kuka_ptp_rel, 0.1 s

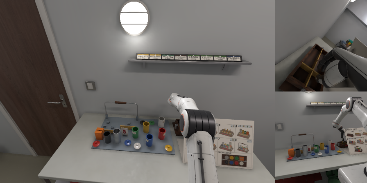R joints 3 49 68 -66 78 81, 761 -183 78, -1 -4 -100, 5 -100 4, 20, tips 21 46 177, 33 87 178, 9 87 178, -14 58 93, -30 56 83. Torso joints 572. Base. Camera 34 163 785, 87 7 -49, 8 -100 0

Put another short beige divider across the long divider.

PTP_REL {A1 -0.61, A2 -1.48, A3 0.86, A4 0.09, A5 -0.12, A6 -0.99}
GRIP(20.0)
